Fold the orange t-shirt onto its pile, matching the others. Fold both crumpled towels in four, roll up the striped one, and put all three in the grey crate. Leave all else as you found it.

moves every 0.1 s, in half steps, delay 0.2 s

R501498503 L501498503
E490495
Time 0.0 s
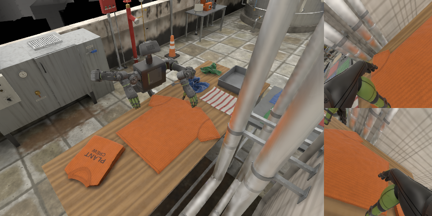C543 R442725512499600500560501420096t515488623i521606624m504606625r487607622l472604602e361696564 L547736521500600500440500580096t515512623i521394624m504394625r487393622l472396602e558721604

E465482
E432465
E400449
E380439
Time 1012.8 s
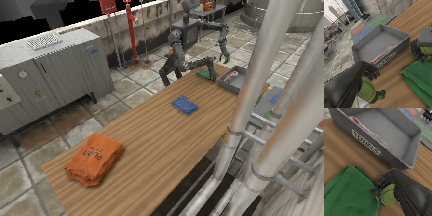C543 R622771658480593531573535441005t516542621i522561625m504562624r488559622l472561609e544714623 L657744694487599502437490577042t515482624i521425625m504425625r488424622l473422609e671688786

R494502502512500511500r500499500
R494502502t503521490
R494502502503500503500t503522490i499486495m501492497r500499500l500499500
hold
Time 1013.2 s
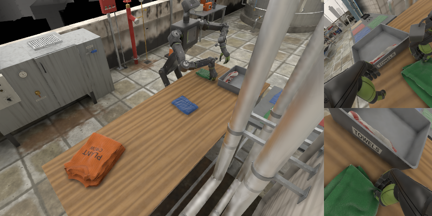C543 R622771659475589538570544444004t516541621i521560624m504561624r488557622l472559609e545714624 L657744694487599502437490577042t515482624i521425625m504425625r488424622l473422609e671688786

Rr500499500
Ri499485495r500499500l500499500
hold
Rt503522489m500491497r500499500
R494502502501498499500t503523489i499485494 L496500496
R494498502503496495500l500499500 L492504491t500501500i500499500m500499500r500499500
R493496501505496490500r500499500 L487508485
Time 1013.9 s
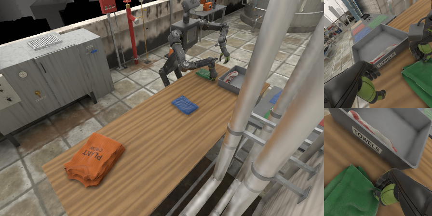C543 R622771659474589538570544444004t516541622i521559625m504561625r488556622l472558609e545714624 L657744694487599501437490577042t515482624i521425625m504425625r488424622l473422609e671688786

R493492501508496488500t503524489i499484494m501491497 L484510482501500501500l500499500
R494492500506494486500 L481510479
R494492500506494486500r500499500l501499500 L481512479503500500500i500499500m500499500
R497490500508494485500t501517493i498487496m500492497 L480514478
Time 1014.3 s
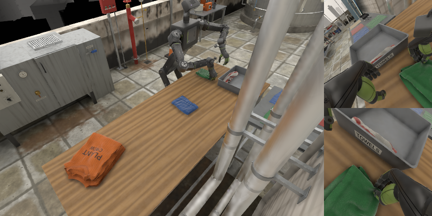C543 R621770659480589541575541448002t516542622i522559625m504560625r488555622l472557609e541714623 L655747690486599502437489577043t515482624i521424625m504424625r487423622l473421609e672690782

R497490500508494485500t500509497i498492497m500495498r500499500l500499500 L480514478
R497492500506494486500t500508497r500499500l500499500 L480514478501498501500
R497492500506494486500t500509497i500492497 L480516478
R497492500509492486500 L479516476501500501500
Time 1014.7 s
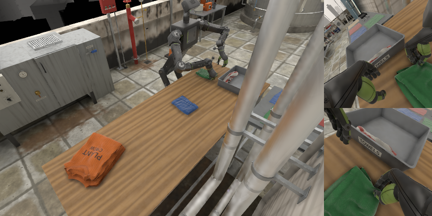C543 R621768659488589545583534455002t516542623i521559625m504559625r488554622l472556609e534714621 L650751685485599504437488577044t515482624i521423625m504423625r487423622l473421609e671694773

R497494500511492488500 L479516473503500503500
R497494497509494489500 L476518473
R497494497508494488500e482494495 L476520473503500503500e494510460
R499494499509492486500 L476520473
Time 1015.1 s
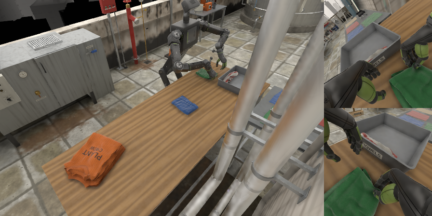C543 R621767659494586550588529462002t517542623i522559625m504559625r488553622l473555609e529714620 L646755679483598505437485576044t515482624i521423625m504423625r487423622l473421609e670698765

R499496499509492486500 L476518473501500501500
R499496499508494491500 L480518480
R499496499505498493500 L487512485501500501500
L493504493
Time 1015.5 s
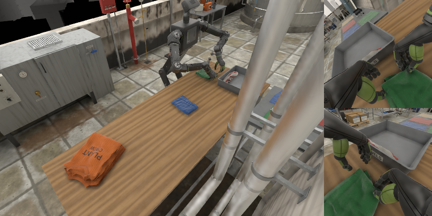C543 R621766658498583555592523468002t517542623i522559625m504559625r488553622l473555609e525713620 L641759673482598507438483576044t515482624i521423625m504423625r487423622l473421609e668700758

R499498501501500499500
L499498501
hold
hold
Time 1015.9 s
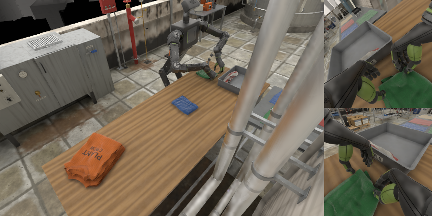C543 R621766658499582557592522469002t517542623i522559625m504559625r488553622l473555609e524714620 L640760672481598508438482576044t515482624i521423625m504423625r487423622l473421609e668701756

hold
R501498504 L500498503
L501498504
hold
R500498503
hold
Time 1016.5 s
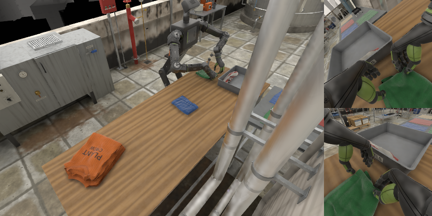C543 R621766658499582557592522469002t517542623i522559625m504559625r488553622l473555609e525714620 L640760672481598507438482576044t515482624i521423625m504423625r487423622l473421609e668701756

hold
R499498501501498499500 L496508498500502500500t500501500i500499500r500499500l500499500
R499500501504496499500 L493518495t500502500m500499500r500498500
R499500501504496499500 L492520494500502500500
R499500501503498497500m500496499 L492520494499502499500t500502500i500499500m500498500r500498500l500499500
